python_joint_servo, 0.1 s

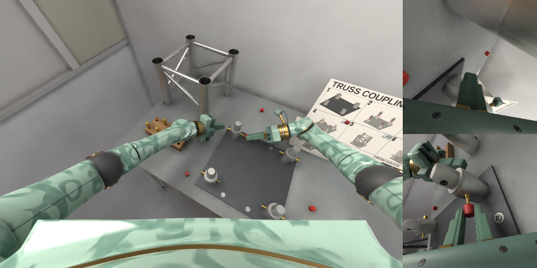R joints 37 36 -48 53 -79 81 -86, 480 -211 50, 8 90 -44, 67 -37 -64, 17. L joints 44 6 -67 54 114 -20 36, 540 -93 51, 41 -81 -42, 43 -24 87, 0. Torso joints 391. Base. Head 0 57. Camera 119 0 634, 54 0 -84, 0 -100 0
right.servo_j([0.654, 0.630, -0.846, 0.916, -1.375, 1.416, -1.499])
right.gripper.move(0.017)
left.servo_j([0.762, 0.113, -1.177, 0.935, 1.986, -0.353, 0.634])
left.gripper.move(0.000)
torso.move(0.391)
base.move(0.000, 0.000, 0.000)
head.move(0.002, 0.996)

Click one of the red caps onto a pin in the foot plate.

right.servo_j([0.665, 0.612, -0.851, 0.906, -1.381, 1.407, -1.488])
right.gripper.move(0.000)
left.servo_j([0.765, 0.107, -1.203, 0.944, 1.964, -0.325, 0.659])
